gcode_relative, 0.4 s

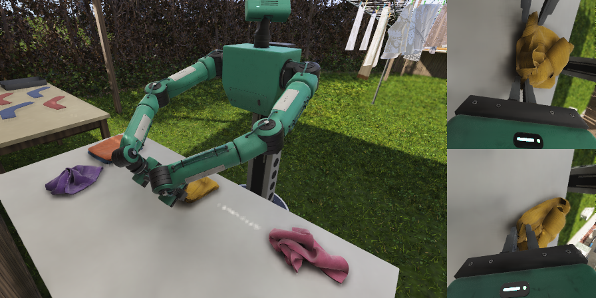R 638 -60 844, -56 21 -80, -82 -1 57, 20. L 640 69 847, -55 -23 -81, -83 -1 56, 7. Base. Camera 1081 630 1461, -67 -55 -49, -65 76 3

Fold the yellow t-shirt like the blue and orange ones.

T1 G91 G1 X17.3 Y-2.2 Z22.2 A-1.8 B-2.8 C0.1 S19.5
T2 G91 G1 X0.0 Y0.0 Z0.0 A0.0 B0.0 C0.0 S6.6
